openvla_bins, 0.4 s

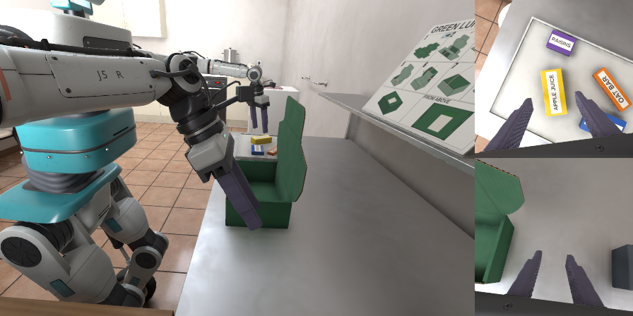R 28 100 429, 46 82 33, -2 39 -92, 44. L 112 -148 1157, 13 87 48, 49 36 -79, 78. Camera 398, 5 -92 -39

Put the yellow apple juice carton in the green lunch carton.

128 128 128 128 128 128 88 133 161 147 128 127 129 125
